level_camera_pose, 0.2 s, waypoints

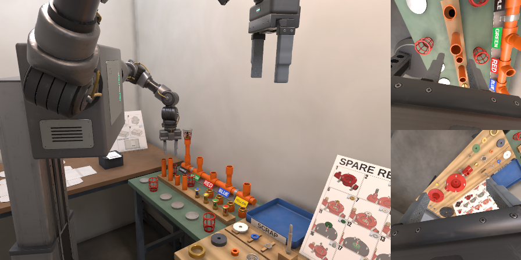R 131 27 513, 0 100 0, -12 0 99, 110. L -130 488 1400, 0 100 0, 97 0 24, 44. Base. Camera 668, 0 25 97, 100 -1 0
R533507378500600500488500599110 L468622600500600500597500524044 B500500500

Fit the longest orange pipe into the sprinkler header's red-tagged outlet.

L467624602500600500596500527044
